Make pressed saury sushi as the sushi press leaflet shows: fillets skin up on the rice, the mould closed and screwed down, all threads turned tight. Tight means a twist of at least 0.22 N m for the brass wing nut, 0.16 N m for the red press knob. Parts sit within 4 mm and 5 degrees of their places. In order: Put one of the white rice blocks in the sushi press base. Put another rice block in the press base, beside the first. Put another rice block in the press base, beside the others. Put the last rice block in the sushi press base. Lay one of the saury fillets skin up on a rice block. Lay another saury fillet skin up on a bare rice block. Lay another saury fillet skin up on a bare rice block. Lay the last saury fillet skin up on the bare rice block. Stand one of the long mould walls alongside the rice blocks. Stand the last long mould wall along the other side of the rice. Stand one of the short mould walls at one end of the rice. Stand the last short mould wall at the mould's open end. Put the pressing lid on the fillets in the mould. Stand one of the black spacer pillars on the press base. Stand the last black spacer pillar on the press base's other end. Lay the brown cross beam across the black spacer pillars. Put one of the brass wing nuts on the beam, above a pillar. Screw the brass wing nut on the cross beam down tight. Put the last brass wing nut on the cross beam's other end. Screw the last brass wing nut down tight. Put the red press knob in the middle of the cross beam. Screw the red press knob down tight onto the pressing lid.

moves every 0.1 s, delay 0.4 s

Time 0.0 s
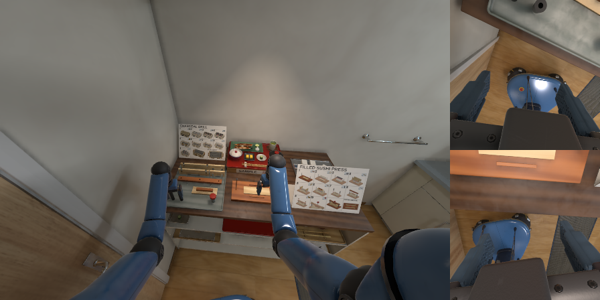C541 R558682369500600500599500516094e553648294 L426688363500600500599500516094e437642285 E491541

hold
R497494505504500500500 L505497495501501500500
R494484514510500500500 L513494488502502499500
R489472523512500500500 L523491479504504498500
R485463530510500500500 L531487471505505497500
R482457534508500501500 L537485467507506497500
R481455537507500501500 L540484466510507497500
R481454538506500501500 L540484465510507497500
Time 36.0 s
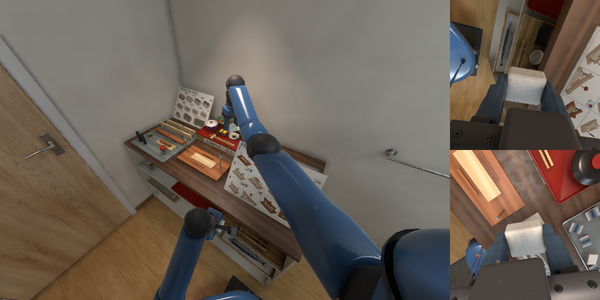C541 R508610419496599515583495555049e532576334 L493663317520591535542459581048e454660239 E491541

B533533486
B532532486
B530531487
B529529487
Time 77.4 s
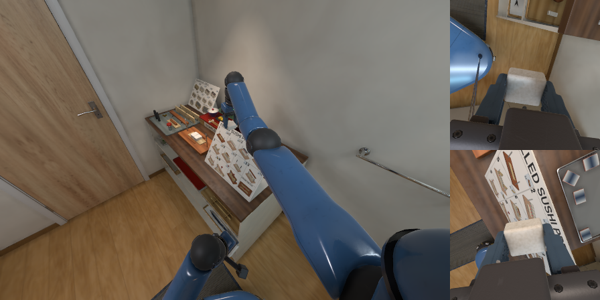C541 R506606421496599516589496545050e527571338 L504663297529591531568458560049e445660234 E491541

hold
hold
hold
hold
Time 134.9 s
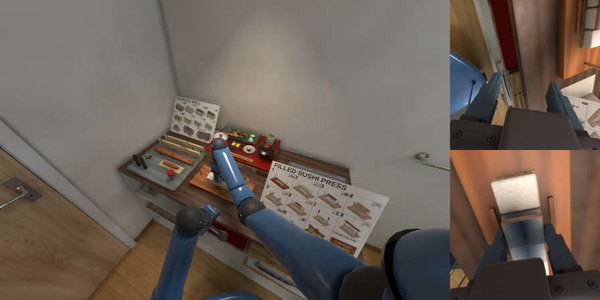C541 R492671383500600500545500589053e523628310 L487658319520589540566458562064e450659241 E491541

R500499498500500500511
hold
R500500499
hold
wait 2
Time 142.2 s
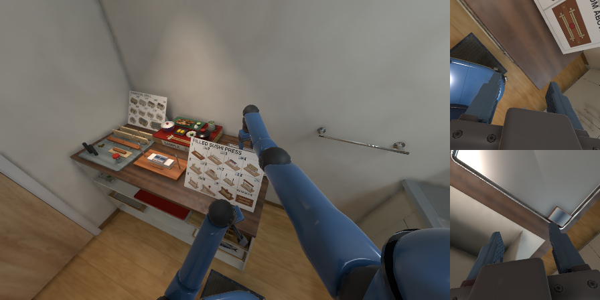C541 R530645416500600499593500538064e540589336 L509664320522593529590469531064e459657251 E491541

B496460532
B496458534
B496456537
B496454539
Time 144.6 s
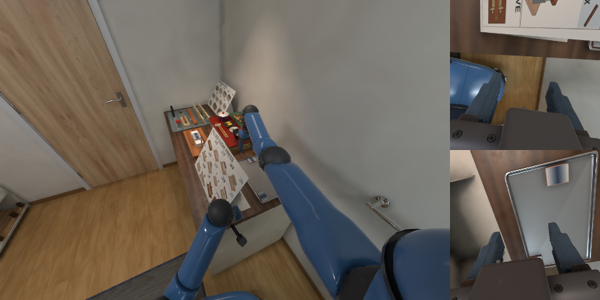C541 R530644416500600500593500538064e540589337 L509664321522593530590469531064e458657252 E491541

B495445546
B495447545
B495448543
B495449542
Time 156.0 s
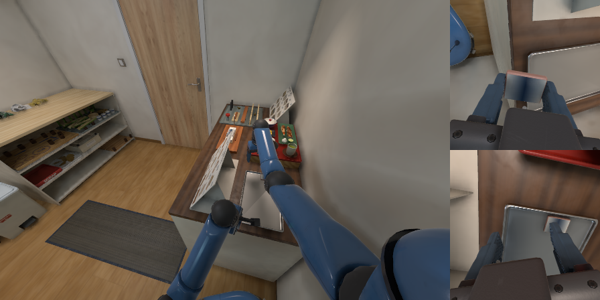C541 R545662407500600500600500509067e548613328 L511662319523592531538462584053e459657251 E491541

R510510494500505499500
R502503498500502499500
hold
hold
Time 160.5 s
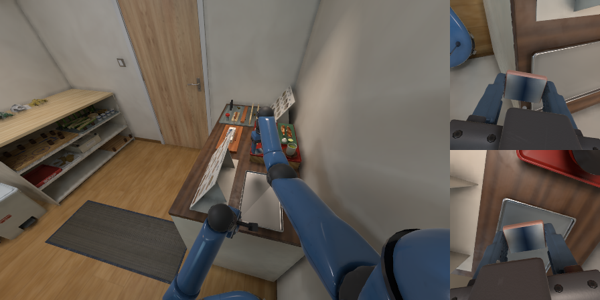C541 R546643410500600500597500525053e548604333 L510663318523592531540462583053e457657249 E491541

B505530475
B505534472
B506538469
B507542466
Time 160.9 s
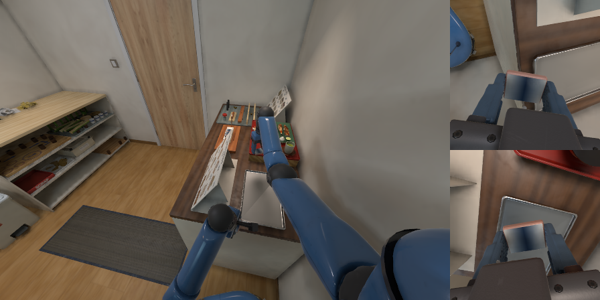C541 R546644410500600500597500525053e549605333 L510663318523592531540462583053e459657249 E491541

B508545463
R499500500 B509549460
B509552457
B510555454
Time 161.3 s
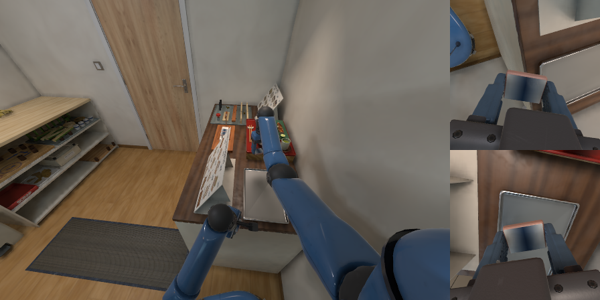C541 R546643410500600500597500525053e549605333 L510663318523592531540462583053e459657249 E491541

B511558452
B511561450
B511564448
B512566446
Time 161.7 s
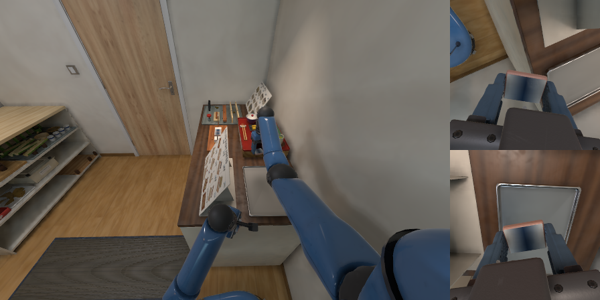C541 R546644410500600500597500525053e549605334 L510663318524592531540462583053e460657249 E491541

B513567445
B513568444
B514570442
B514571441
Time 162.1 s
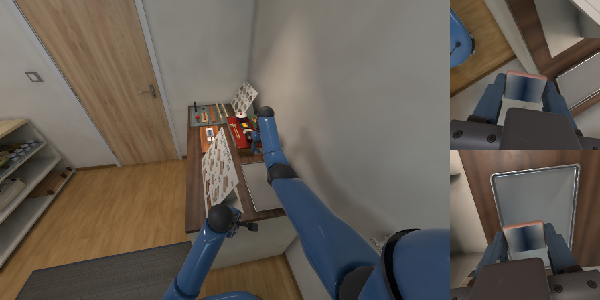C541 R546643410500600500597500525053e550605334 L510663318523592531540462583053e461657249 E491541

B514571441
B513572441
B515572440
B515572440
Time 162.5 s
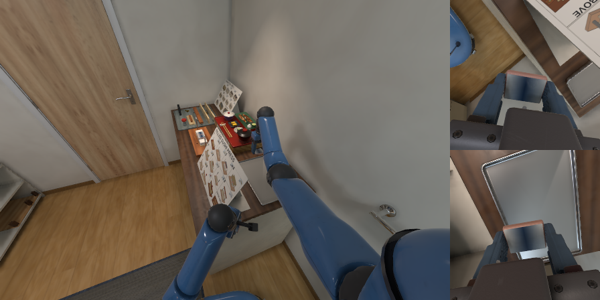C541 R546643410500600500597500525053e550605334 L510663318524592531540462583053e461657249 E491541

B514571442
B513570443
B512569444
B512567444
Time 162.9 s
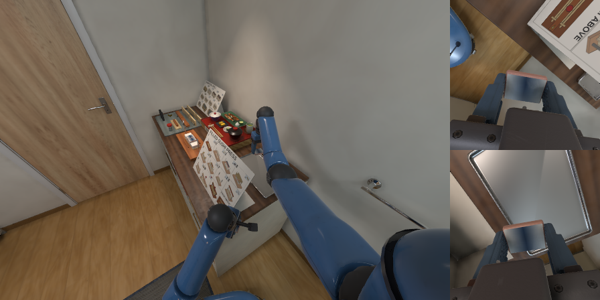C540 R545643411500600501597500525053e547605335 L509663319523592531540462583053e458658250 E491541

B512565446
B512563447
B511561449
B510559452
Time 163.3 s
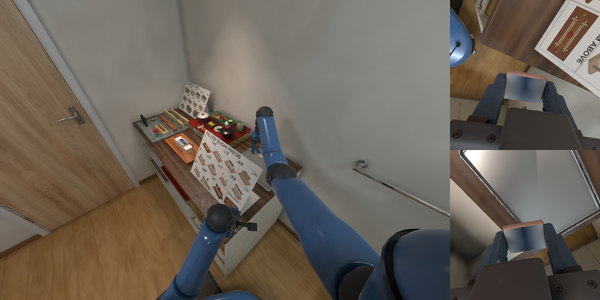C541 R546643410500600500597500525053e549605334 L509663318524592531540462583053e460658249 E491541

B510556455
B510554457
B510551461
B508547463
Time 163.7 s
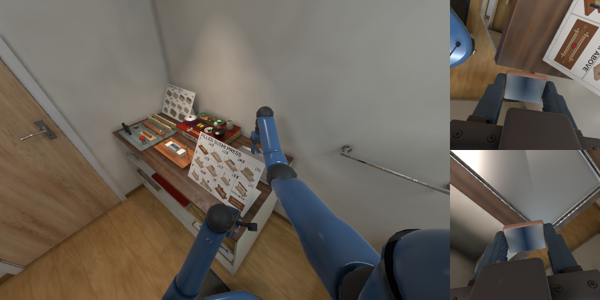C541 R545643410500600500597500525053e548605334 L509663318523592531540462583053e459658249 E491541

B507542465
B506538467
B506534470
B505530474
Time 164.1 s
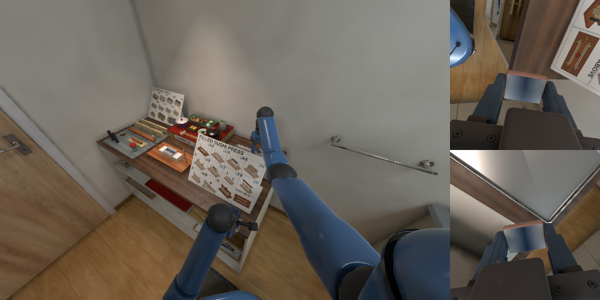C540 R546643411500600500597500525053e550605336 L510663319524592531540461583053e460658251 E491541

B504525479
B502521483
B501516487
B501512490
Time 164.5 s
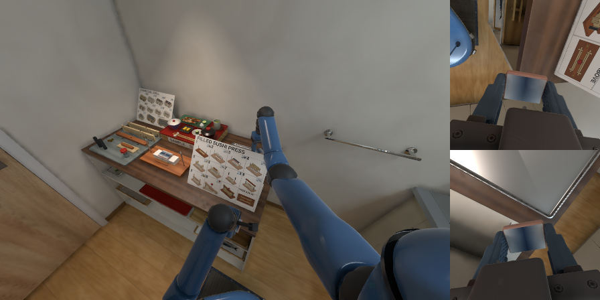C541 R547644409500600500597500525053e550605331 L510663317524592530540462584053e460658247 E491541

B501507494
hold
hold
hold
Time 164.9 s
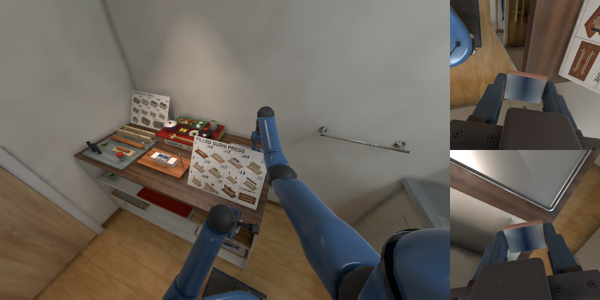C541 R547643410500600500597500525053e549606333 L511663317524592531540462583053e459658249 E491541

hold
hold
hold
hold
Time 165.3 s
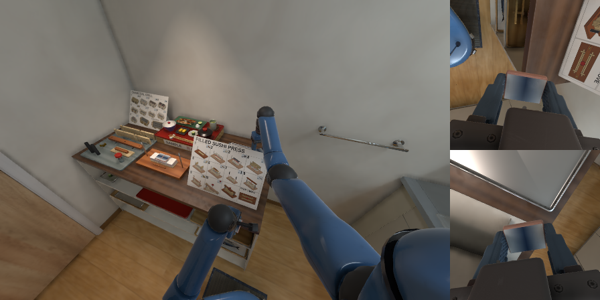C541 R546644409500600500597500525053e548605331 L510663317524592531540462583053e458658248 E491541

hold
hold
hold
hold
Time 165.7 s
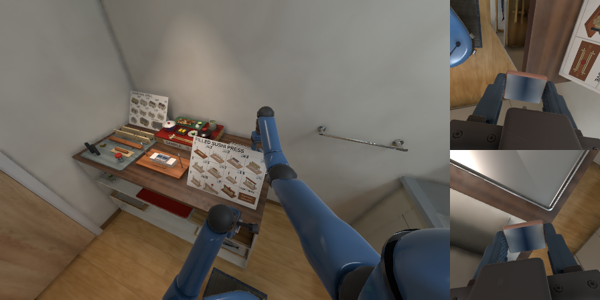C541 R546644410500600500597500525053e548605332 L510663317524592531540462583053e457658248 E491541

B502503500
B506508501
B511513502
B515518503
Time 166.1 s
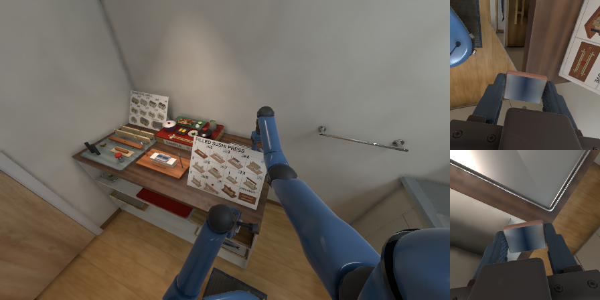C541 R546644409500600500597500525053e548605331 L510663317524592531540462583053e457658248 E491541

B518523503
B522528504
B525532504
B528534505
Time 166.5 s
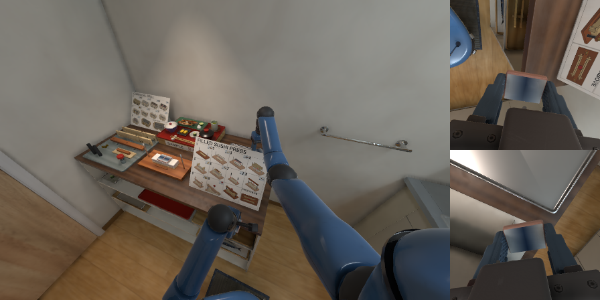C541 R546643410500600500597500525053e548605332 L509663318523592531540462583053e457658249 E491541

B530536505
B531539505
B532541505
B534542506
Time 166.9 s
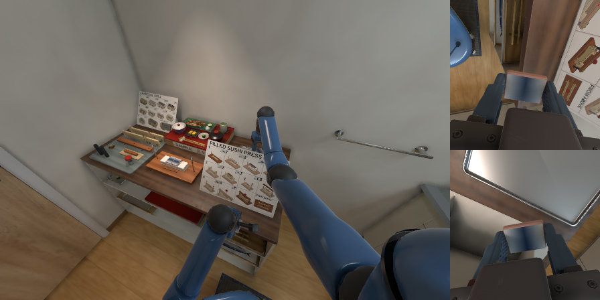C541 R547644409500600500597500525053e553605329 L511663316524592531540462583053e461658246 E491541

B534542506
B533542506
B532541505
B531539505
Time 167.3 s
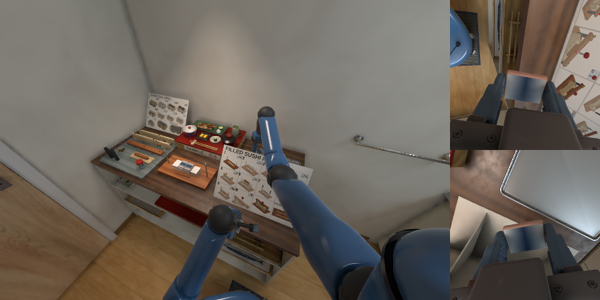C541 R547644409500600500597500525053e552606329 L511663317523592531540462583053e461658246 E491541

B529536505
B527533505
B524529504
B520525503
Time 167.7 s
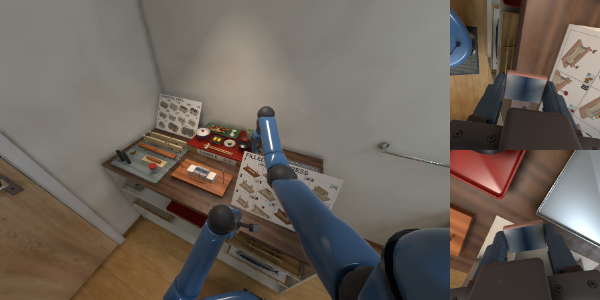C541 R548643409500600500597500525053e553606329 L511663316524592531540462583053e462658246 E491541

B516521502
B513516502
B509510501
B504504500
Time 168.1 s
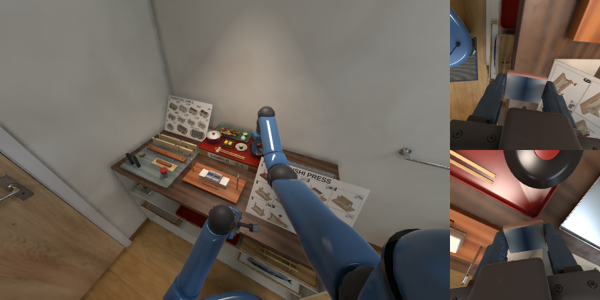C541 R548644409500600500597500525053e552606329 L511663316524592531540462583053e461658246 E491541

hold
hold
hold
hold
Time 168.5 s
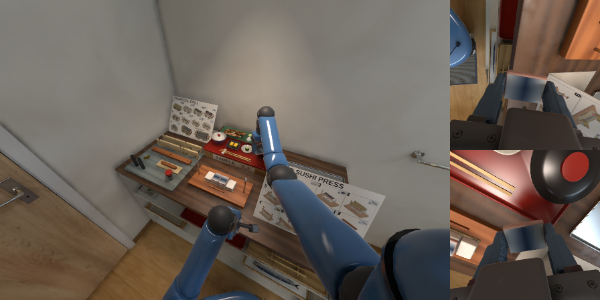C541 R547644408500600500597500525053e550606329 L511663316524592531540462583053e459658246 E491541

hold
hold
hold
hold
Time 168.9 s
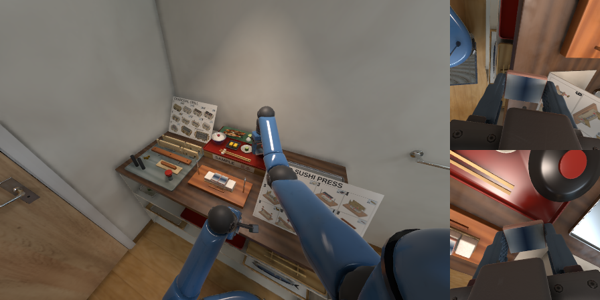C541 R547643409500600500597500525053e548606331 L510663316523592531540462583053e457658247 E491541

hold
hold
L499500511498500501500
L499501526496500503500
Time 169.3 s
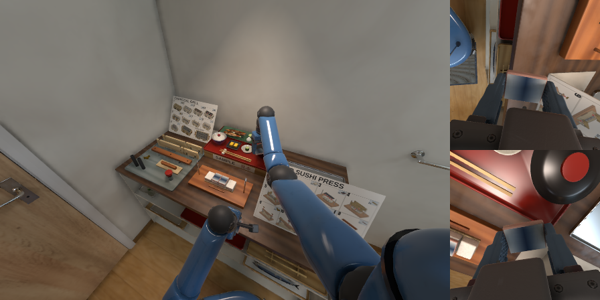C541 R547644408500600500597500525053e549606329 L510663316524592531540462583053e458658246 E491541

L499502540496500504500
L499502549496500504500
L498502554494499505500
L497502555492499506500
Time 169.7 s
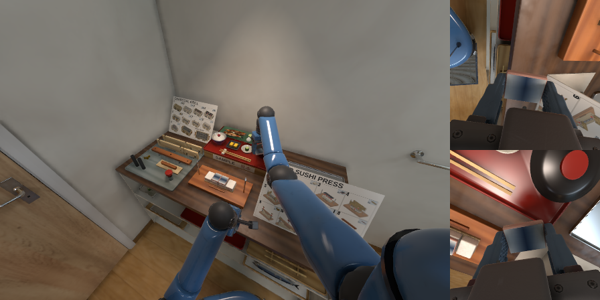C541 R547643409500600500597500525053e549606330 L510663320522593529540464584053e459657249 E491541

L497501552491500507500
L497501549490500508500
L497501546491499507500
L498500542493499506500
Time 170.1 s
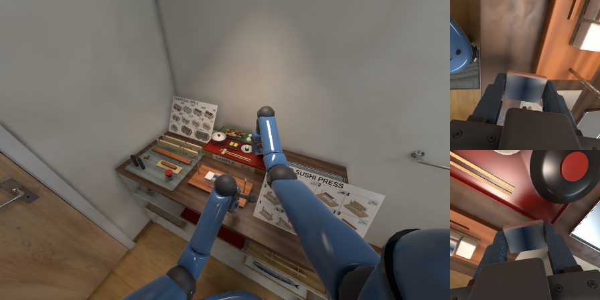C541 R547644408500600500597500525053e549606330 L509664342515597520542475587053e466650266 E491541

L498501537495500505500
L499506527497500503500
L500510515499500502500
L500506505500500501500
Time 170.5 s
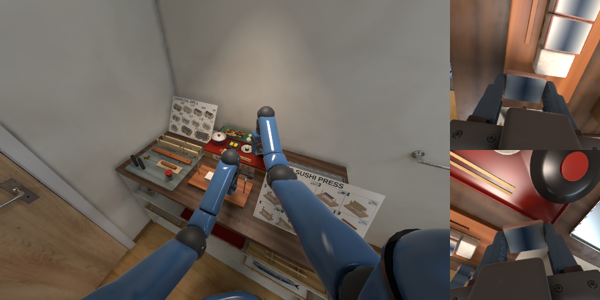C541 R547644408500600500597500525053e549606330 L508665364505600506543493590053e473633288 E491541

L500501500
hold
hold
hold
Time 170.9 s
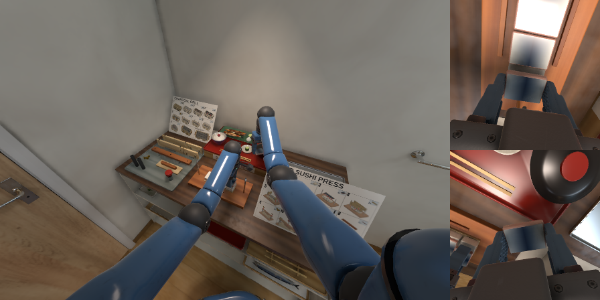C541 R547644408500600500597500525053e549606329 L508668374500600500544500590053e476618300 E491541

hold
L500500497
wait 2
L499500498
L499502499
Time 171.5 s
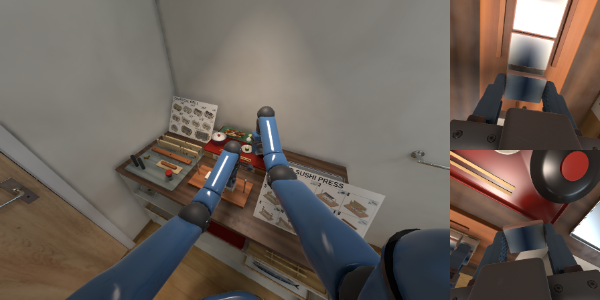C541 R547644408500600500597500525053e549606330 L508668375500600501544500590053e476617300 E491541

L499507499
L499511498
L500508498
L500502498
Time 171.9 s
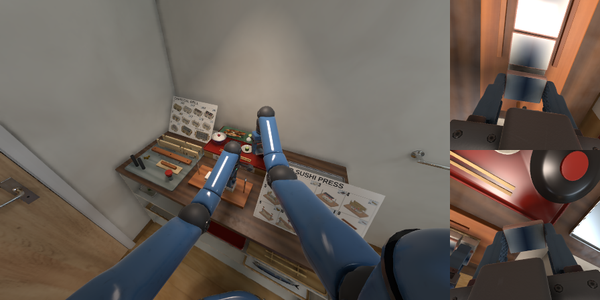C541 R547643408500600500597500525053e549606330 L508669374500600501544499590053e476618300 E491541

hold
hold
L500499498500500500510
hold
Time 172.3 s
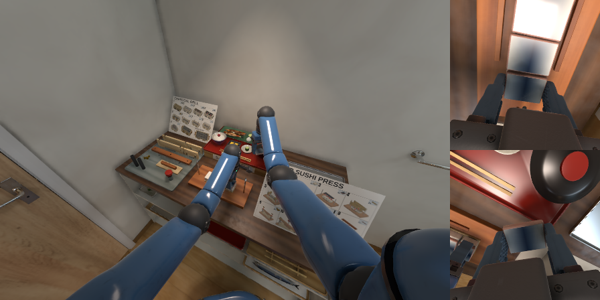C541 R547644408500600500597500525053e549606330 L508672375500600501543500590053e476618299 E491541

hold
hold
hold
hold
R488503495500496500500 L497489498
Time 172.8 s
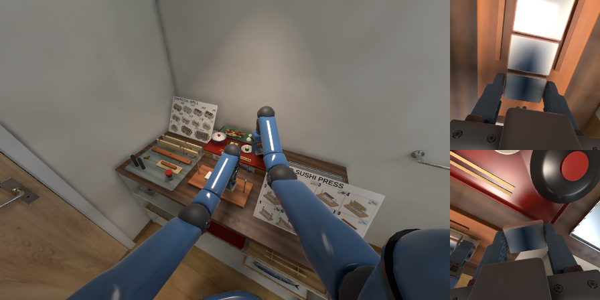C541 R547644408500600500597500525053e549606330 L508672374500600501544500590063e476618299 E491541

R475507491500491500500 L492480497501499500500
R462511487500486500500 L477481493504496499500
R452514484500483500500 L461486487506493498500
R446516483500481500500 L452490484508491498500
R444516483500481500500 L448491484509491498500
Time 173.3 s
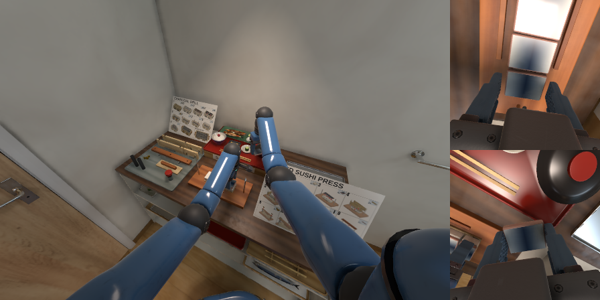C541 R543645407500600500595500530053e548607329 L507669374500600501543499590063e475619299 E491541

R444517483500481500500 L448492485510491498500
R445517483501480501500 L448492486512490497500
R446517483501480501500 L448492485511490497500
R446516483500480500500 L449492485509490498500
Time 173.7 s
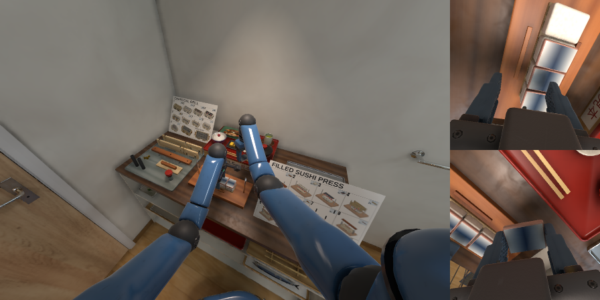C541 R522651401500600500584500554053e538613325 L490663369502599511533488594063e467631292 E491541

R447516484500481500500 L451493485507491499500
R451516486500483501500 L455495486505492499500
R465516489500488501500 L468501490503494500500
R481515493500493500500 L482507494501496500500
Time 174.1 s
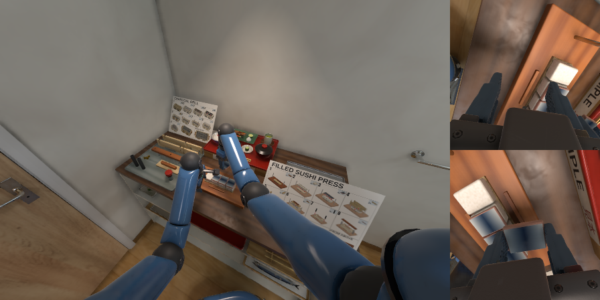C541 R497659394500600500564500577053e526617320 L467659363504596528518471594063e454644280 E491541

R493510496 L493506497
R499503498501499501500
R502499498
hold
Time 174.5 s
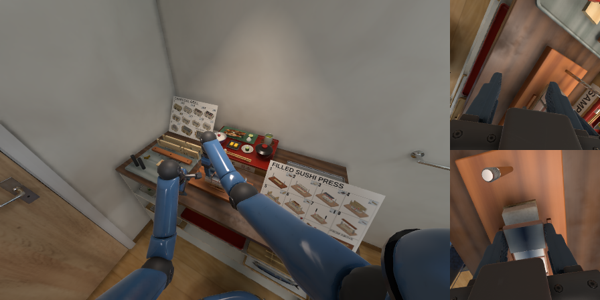C541 R479666389500600500545500589053e516614317 L450658359502594535508465593063e447649273 E491541

R501499498
hold
R501500499
R501502500
